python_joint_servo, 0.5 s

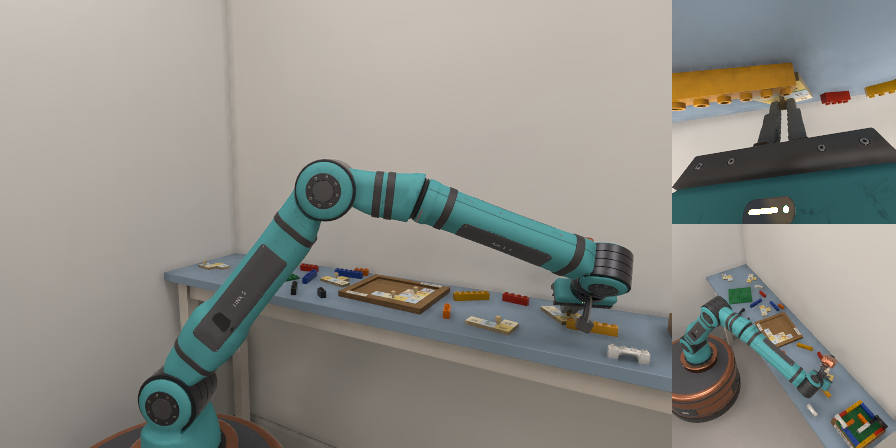R joints 74 32 78 54 74 -104, 471 -822 29, 77 16 -62, -20 98 0, 10. Camera -596 -708 373, 90 41 -15, 42 -91 0
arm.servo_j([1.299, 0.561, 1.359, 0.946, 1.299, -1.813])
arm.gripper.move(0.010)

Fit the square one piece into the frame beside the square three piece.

arm.servo_j([1.299, 0.552, 1.335, 0.938, 1.320, -1.785])
arm.gripper.move(0.000)
